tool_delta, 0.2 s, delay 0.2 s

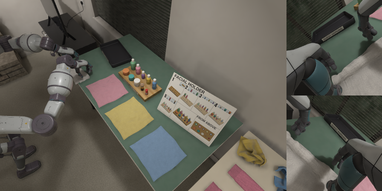R -487 1006 995, 1 100 0, 59 0 81, 48, tips 21 24 153, 30 92 154, 6 92 154. L -622 1005 1132, 0 100 0, -82 0 -57, 48, tips 21 -24 153, 30 -92 155, 6 -93 154. Base. Camera 1054, -1 80 60, 100 1 0

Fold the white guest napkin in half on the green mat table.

R504483447488500502501t500499500i500500500m500500500 L498513447512501502501t500500500i500500500m500500500 B500500500
